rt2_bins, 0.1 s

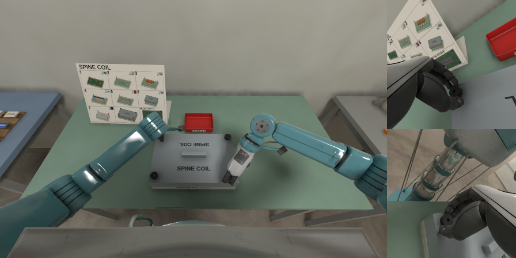R 306 -148 105, 0 -1 -100, -70 71 0, 28, tips 16 25 125, 24 68 125, 6 69 125. L 485 146 105, 0 1 -100, -92 -39 0, 28, tips 15 -24 124, 24 -67 126, 6 -68 126. Base. Head 0 53. Camera 102 0 667, 60 0 -80, 0 -100 0

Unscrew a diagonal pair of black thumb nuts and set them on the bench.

0 129 128 128 127 126 87 162 128 128 128 128 128 128 128 128 128 128 128 128 129 129 86 164 128 128 128 128 128 128 128 128 128 128 128 128 128 128
